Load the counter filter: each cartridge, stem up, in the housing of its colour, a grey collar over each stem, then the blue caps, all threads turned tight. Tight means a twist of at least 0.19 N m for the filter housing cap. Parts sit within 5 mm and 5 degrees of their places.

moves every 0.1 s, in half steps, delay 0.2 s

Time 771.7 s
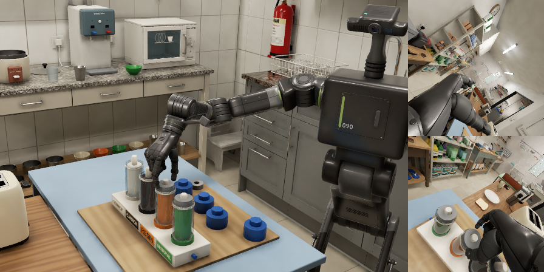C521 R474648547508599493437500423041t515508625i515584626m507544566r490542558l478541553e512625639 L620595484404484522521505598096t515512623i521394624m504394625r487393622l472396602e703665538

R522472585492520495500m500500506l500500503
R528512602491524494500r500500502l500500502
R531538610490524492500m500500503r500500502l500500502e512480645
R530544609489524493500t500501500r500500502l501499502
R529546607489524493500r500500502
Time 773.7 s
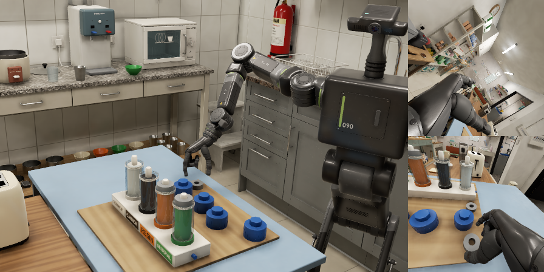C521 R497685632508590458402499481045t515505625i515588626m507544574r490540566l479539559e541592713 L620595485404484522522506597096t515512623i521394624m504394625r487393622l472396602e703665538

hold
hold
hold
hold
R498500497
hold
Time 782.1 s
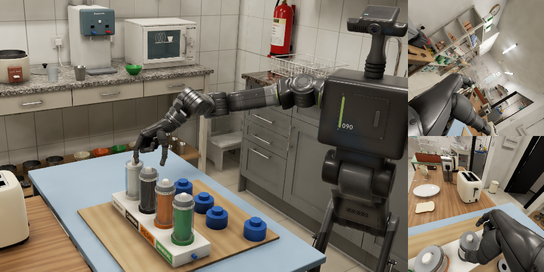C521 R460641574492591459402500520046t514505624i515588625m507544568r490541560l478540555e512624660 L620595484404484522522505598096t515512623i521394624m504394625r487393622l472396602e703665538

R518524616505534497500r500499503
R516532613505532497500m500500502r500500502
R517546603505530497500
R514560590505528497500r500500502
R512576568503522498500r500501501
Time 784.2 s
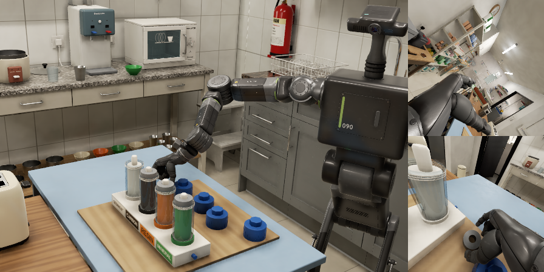C521 R465690612480593470417500556039t515510624i515585625m507544574r490540566l478539560e518618683 L620595485404484522521505598096t515512623i521394624m504394625r487393622l472396602e703665538

R503500501t500504500i500495500
Rt500503500i500495500
Rt500503500i500495500
R502498499t500503500i500495500
Rt500504500i500495500
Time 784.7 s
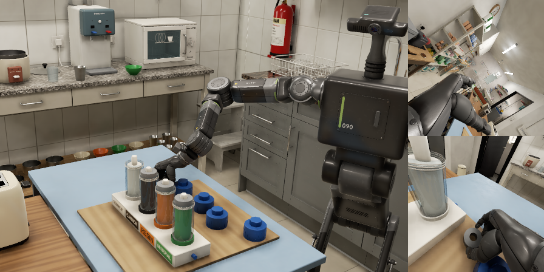C521 R465691612480593470417500555031t515515624i515578626m507544574r490540566l478539560e518619683 L620595485404484522521505598096t515512623i521394624m504394625r487393622l472396602e703665538

Rt500505500i500494499
Rt501515498i502485497m500500497r500500497l501501498
Rt502524495i503477494
R502494499t502526494i503476494m500500497r500500497l501501497
R502480499t502527493i503474493m500500497r500500497
R502458499m500500497r500500497l500500498
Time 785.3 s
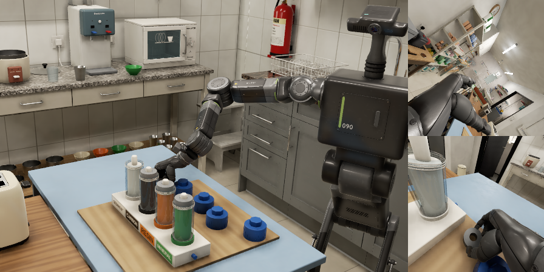C521 R465691612480593470417500555027t515517624i515574625m507544571r490540564l479540558e518619683 L620595485404484522521505598096t515512623i521394624m504394625r487393622l472396602e703665538

R502430499m500500497r500500497l500500498
R500404500t502526494m500500497r500500497l500500498
R502390499
R502384499m500500497r500501497l500501498
R499384494
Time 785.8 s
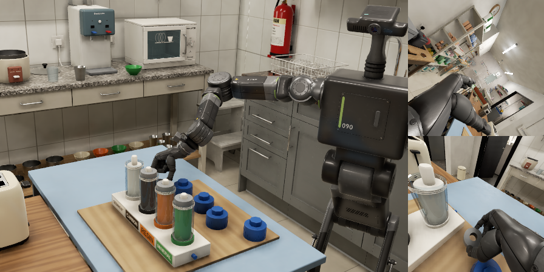C521 R465676612480593470417500556027t515517624i515574625m507544567r490540560l479540554e518610686 L620595485404484522521505598096t515512623i521394624m504394625r487393622l472396602e703665538

R489384486500498500500m500500497l500501498
R477394470500496500500m500501498r499501498l500501498
R463406455500494500500e479548452
R448422436500490500500e472564421
R437436426501490502500e471558400
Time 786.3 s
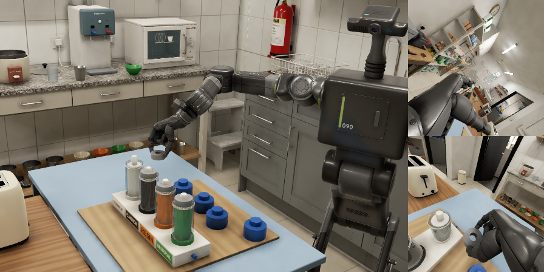C521 R462649608481593469416500554027t515517624i515574625m507545563r490542557l478541552e517611683 L620595485404484522521506598096t515512623i521394624m504394625r487393622l472396602e703665538

R438460423501490502500
R443476427501492502500
R462504450501494502500
R482526478
R496526498
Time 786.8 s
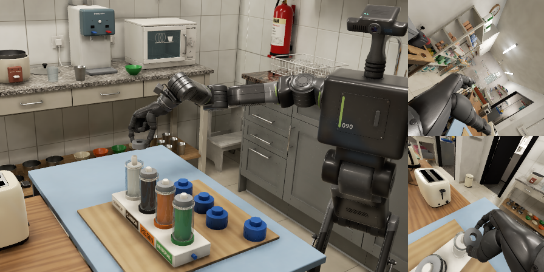C521 R448638591484594469412501547027t515517624i515574625m507545563r490542556l478542551e511621659 L620595484404484522521505598096t515512623i521394624m504394625r487393622l472396602e703665538

hold
R503498501498500501500
R503498501
hold
R503502501
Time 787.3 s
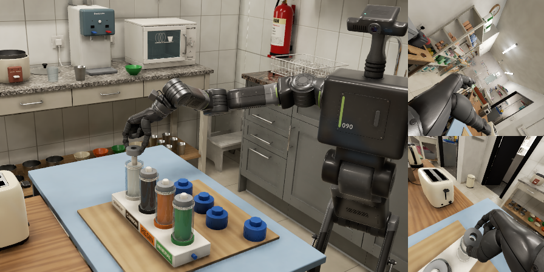C521 R446642589483593468411500546027t515517624i515574625m507545563r490542556l478542551e512622659 L620595485404484522521505598096t515512623i521394624m504394625r487393622l472396602e703665538

R503512501
R502522503
R502526503
R503524501
R502524499
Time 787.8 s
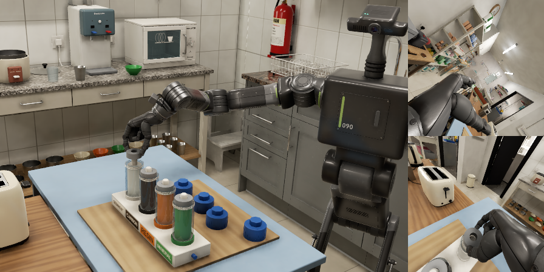C521 R446646590483593468411500546027t515517624i515574625m507545563r490542556l478542551e512623661 L620595485404484522521505598096t515512623i521394624m504394625r487393622l472396602e703665538

R502520499
R503518501
R503512501
R503508501
hold
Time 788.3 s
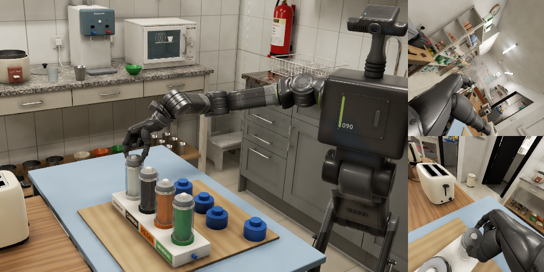C521 R446650589483593468411500546027t515517624i515574625m507545563r490542556l478542551e513625662 L620595485404484522521505598096t515512623i521394624m504394625r487393622l472396602e703665538

hold
R502502499
R504498500
R504502500
R503506498
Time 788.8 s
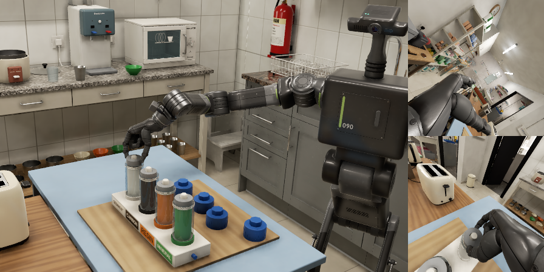C521 R446650589483593468411500546027t515517624i515574625m507545563r490542556l478542551e512625661 L620595485404484522521505598096t515512623i521394624m504394625r487393622l472396602e703665538

R502504499
Rt501527493r500501500
hold
hold
R503496501t501520496i503480496
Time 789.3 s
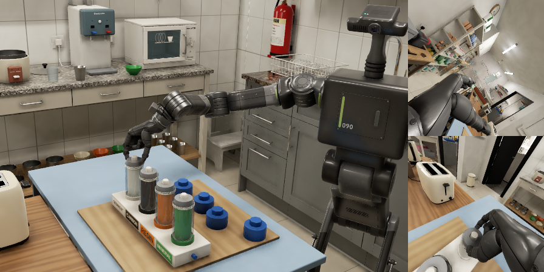C521 R446651589483593468411500546027t515517624i515574625m507545563r490542556l478542551e513625661 L620595485404484522522505598096t515512623i521394624m504394625r487393622l472396602e703665538

Rt500507499i501493499
Rt500499500i500501500
Rt500498500
Ri500501500
R502494499t501498500i500502500
R502484499t501495500i500505500m500500502r500499501l500499501
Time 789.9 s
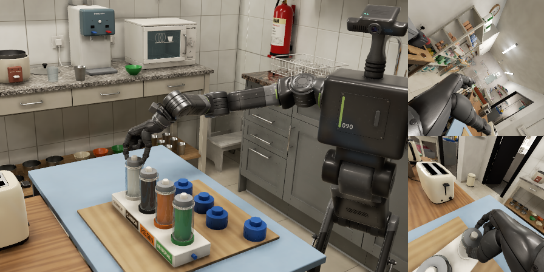C521 R446651589483593468411500546031t515515624i515577625m507545563r490542556l478542551e513625661 L620595485404484522521505598096t515512623i521394624m504394625r487393622l472396602e703665538

R503470501t500490500i500511500m500499505r500500503l500500503
R503452501m500500506r500499504l500499504
R503438501m500500506r500499507l501497504
R503442501t500498500m500500506l501498505
R503456501m500499505r500499505
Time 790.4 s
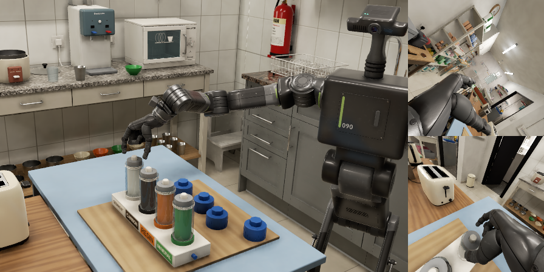C521 R446643589483593468411500546046t515506624i515588625m507545569r490541560l478540555e512623660 L620595485404484522521505598096t515512623i521394624m504394625r487393622l472396602e703665538

R503476501r500500502
Rr500500502l500500502
Rr500500501
hold
hold
Ri501501500m500500501
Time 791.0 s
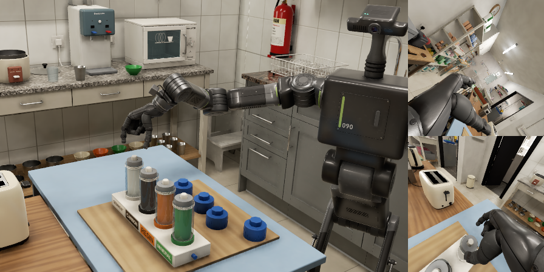C521 R446638589483593468411500546046t515505624i515588625m507544574r490540566l478539560e511622658 L620595485404484522521505598096t515512623i521394624m504394625r487393622l472396602e703665538

Rt500496501i502506501m499501512
Rt500490500i505512500m498513533
Rt500486499i506512500m499544547
Rt500487498i507511498m500558538
Rm502549518
Rm501526502
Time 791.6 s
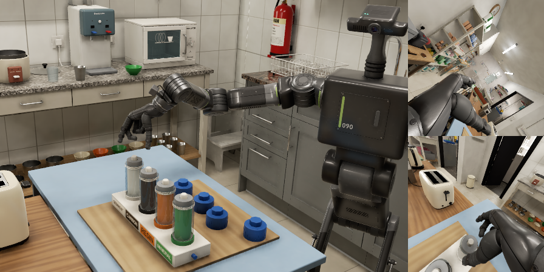C521 R446638589483593468411500546084t515492624i521603625m505579623r490540566l478539560e511622658 L620595485404484522521505598096t515512623i521394624m504394625r487393622l472396602e703665538

Rm501510500
Rm500504500
hold
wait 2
R510484496501496502500t500508502i500499500m500496500
R521476492503490501500t500514502i500494500m500491500
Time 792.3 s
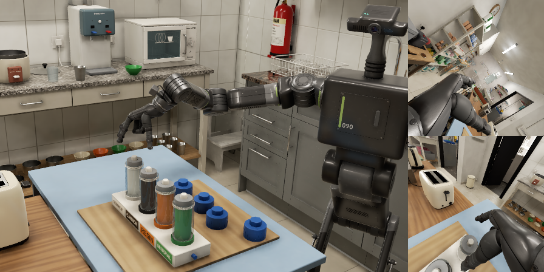C521 R446638589483593468411500546096t515488623i524601626m506607626r490540566l478539560e511622658 L620595485404484522521505598096t515512623i521394624m504394625r487393622l472396602e703665538

R544488484506480501500t500516501i500492499m500488500e502492518
R565512476507470503500t500511500m500489500e504498528
R578526470509464504500t500509500i500493499m500489500e505498535
R580530469508464502500t500505500i500489500m500488500e505502527
R580528469508462502500t500506500i500494500m500489500
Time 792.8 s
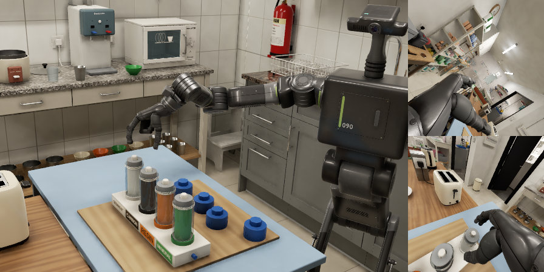C521 R458639585487595470404496529071t515505625i523591625m506592626r490540566l478539560e512621663 L620595485404484522522505598096t515512623i521394624m504394625r487393622l472396602e703665538

R579530468508462502500i500495500m500495500
R579528468509462504500i500497500m500497500
R579530468509462504500t500501500i500498500
R580530469508462502500t501508499i500495500m500494499r500500499l501500498
R577530469508464502500t500501500i500499500m500499500r500499500l501500500
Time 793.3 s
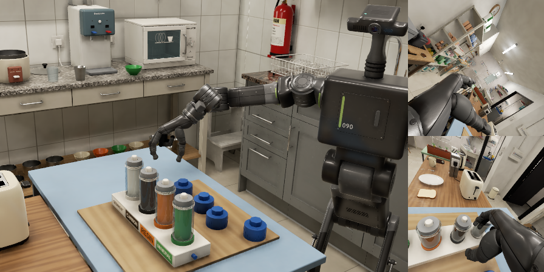C521 R477646577493596475400492497056t515511625i523582625m506582626r490540566l478539560e513622667 L620595485404484522522505598096t515512623i521394624m504394625r487393622l472396602e703665538

R579530468508462502500t500508499i500495500m500496499r500500499l501500499
R579530468508462502500t500497500i500501500m500502500r500500501l500500501
R580530469510462501500t500498500
R577528469509464504500
R579528468509464504500
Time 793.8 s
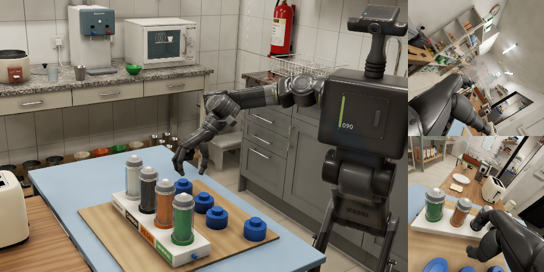C521 R497654570499598481407492465050t515515624i523580625m506580625r490540566l479539559e514626665 L620595485404484522521505598096t515512623i521394624m504394625r487393622l472396602e703665538

R577530469509464504500e500516477
R580530469508462502500
R577528469508462502500
R579530468508462502500
R579530468509464504500
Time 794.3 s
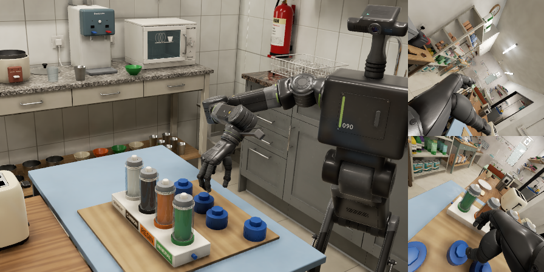C521 R516662562501599489423493437052t515513624i523581625m506580625r490540566l479539560e514631659 L620595485404484522521505598096t515512623i521394624m504394625r487393622l472396602e703665538

R580530469509464504500
R578530470508464502500
R577532469508462502500
R574532471508464502500
R553534479506476501500
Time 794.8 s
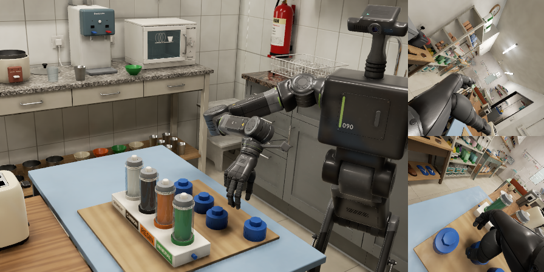C521 R535670555500600497447497415052t515513624i523581625m506580625r490540566l479539560e516638648 L620595484404484522521505598096t515512623i521394624m504394625r487393622l472396602e703665538

R529534489503488501500
R511524498
R504508502500498500500
R499498503
hold
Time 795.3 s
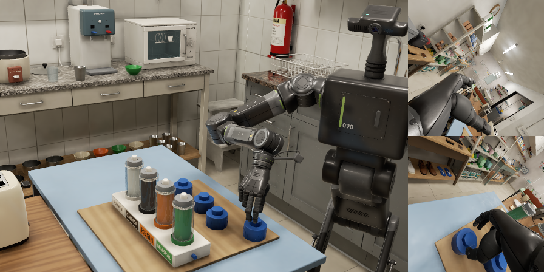C521 R543677552500600500457500410052t515513624i523581625m506580625r490540566l479539560e518642644 L620595484404484522521505598096t515512623i521394624m504394625r487393622l472396602e703665538

hold
hold
hold
R498500501
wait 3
R501512502t500503500i500497500m500498500
